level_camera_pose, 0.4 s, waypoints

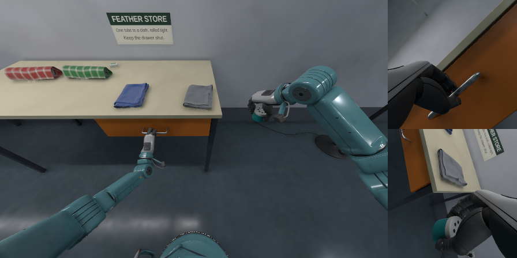R 263 355 393, 26 95 16, -53 1 85, 44, tips 16 14 124, 22 71 126, 4 74 126. L -224 580 472, -1 42 91, 0 91 -42, 1, tips 15 -42 123, 22 -58 125, 4 -59 125. Base. Head 0 49. Camera 1268, 0 75 66, 100 0 0
R566589348526595516447501585044t500500500i500500500m500500500 L444645368499542591500591458001t500500500i500500500m500500500 B500500500 E500500

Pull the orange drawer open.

R566589348526595516447500585029t500518497i499491498m500491498 L444644364499541591500591459000t504473486i498519492m501509495
